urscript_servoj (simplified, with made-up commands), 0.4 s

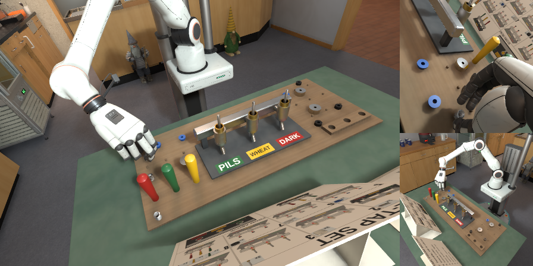R joints 49 33 91 24 71 -128, 539 -351 48, 0 0 -100, 81 58 0, 25, tips 22 43 177, 34 90 178, 9 90 178, -14 57 94, -30 55 85. Torso joints 462. Base. Camera 1019 -261 518, -69 16 -70, 36 92 -14
servoj([0.8614, 0.5772, 1.5892, 0.4148, 1.2456, -2.2407])
rq_move(207)
set_thumb([0.022, 0.043, 0.177])
set_index([0.034, 0.090, 0.178])
set_middle([0.009, 0.090, 0.178])
set_ring([-0.014, 0.057, 0.094])
set_little([-0.030, 0.055, 0.085])
set_torso([0.462])
set_base([0.000, 0.000, 0.0000])

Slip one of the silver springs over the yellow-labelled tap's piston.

servoj([0.8612, 0.5945, 1.6015, 0.4385, 1.2175, -2.2564])
rq_move(208)
set_thumb([0.021, 0.044, 0.177])
set_middle([0.010, 0.090, 0.178])
